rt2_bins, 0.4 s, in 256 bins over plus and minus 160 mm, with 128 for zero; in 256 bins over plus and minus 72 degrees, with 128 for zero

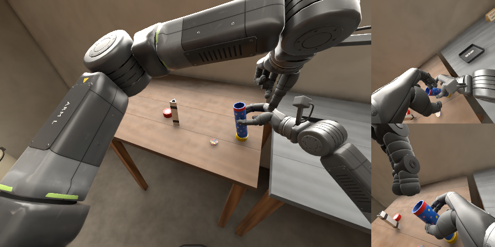R 588 17 112, 0 89 -46, 100 0 1, 33, tips 15 22 124, 24 70 126, 6 70 126, -10 43 56, -22 42 51. L 519 -37 246, 0 0 -100, -100 0 0, 36, tips 15 -19 124, 24 -69 125, 6 -72 125, -10 -40 66, -22 -39 59. Base. Head 23 36. Camera 159 33 483, 63 31 -71, 38 -92 -7

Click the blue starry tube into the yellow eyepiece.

0 128 120 125 139 127 128 206 128 128 128 128 128 128 128 128 128 128 128 128 128 128 128 154 141 125 128 128 111 228 129 115 125 127 135 126 128 136 126 128 127 127 129 128 127 128 128 128 128 128
